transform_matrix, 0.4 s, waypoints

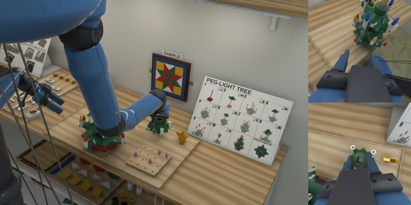R 618 -254 117, 55 12 -83, 21 -98 0, 42. L 407 141 198, 36 -62 -70, -86 -50 0, 62. Base. Camera -604 -678 989, 80 30 -52, 37 -93 4
right matrix: 0.809 0.211 0.549 0.618 0.175 -0.977 0.119 -0.254 0.562 0.000 -0.827 0.117; gripper: 0.042
left matrix: 0.351 -0.863 0.363 0.407 -0.600 -0.505 -0.620 0.141 0.719 0.000 -0.695 0.198; gripper: 0.062
base: 0.000 0.000 0.000

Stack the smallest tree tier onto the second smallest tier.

right matrix: 0.808 0.213 0.550 0.585 0.175 -0.977 0.121 -0.181 0.563 -0.002 -0.826 0.261; gripper: 0.032
left matrix: 0.351 -0.863 0.363 0.407 -0.600 -0.505 -0.620 0.141 0.719 -0.001 -0.695 0.198
